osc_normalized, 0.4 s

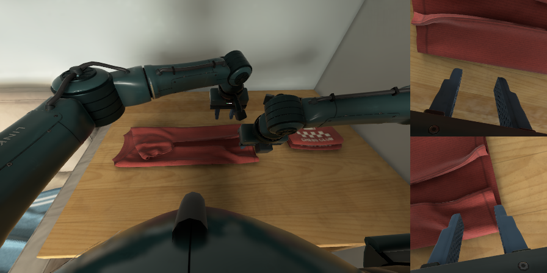R 411 -170 67, 42 -1 -91, -3 -100 0, 39. L 538 -103 87, 33 0 -94, 3 100 1, 41. Base. Head -4 47. Camera 109 -5 439, 68 -5 -73, -7 -100 0

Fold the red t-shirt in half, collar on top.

[0.002, 0.002, -0.035, 0.000, 0.000, 0.000, 0.28, 0.036, -0.304, -0.115, -0.005, -0.044, -0.005, 0.26, 0.000, 0.000, 0.000, 0.000, 0.000]
